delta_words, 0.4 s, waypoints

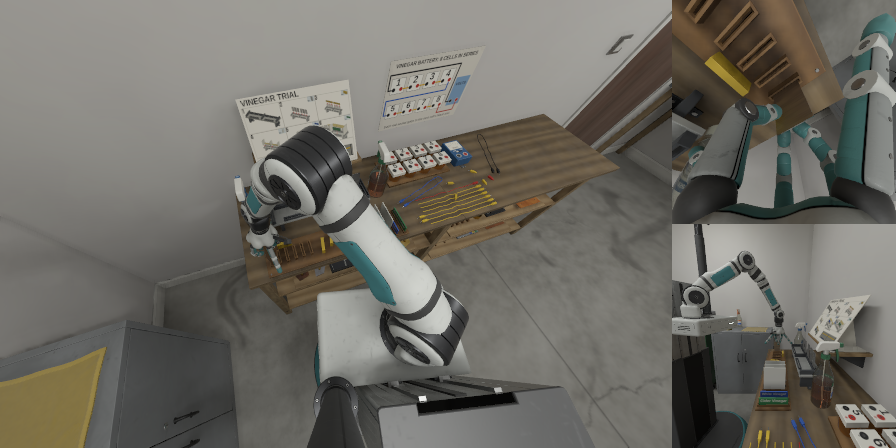R -275 799 379, -14 99 -5, -93 -15 -33, 20, tips 0 -18 146, 108 -35 134, 11 15 147, -10 14 147, -111 -36 131. Base. Head -5 58. Camera 891, 0 85 53, 100 0 0

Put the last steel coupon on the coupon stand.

R right 0 tipaway 0 close 13t500506500i504499496m495494499r504494499l498499498 B500499500
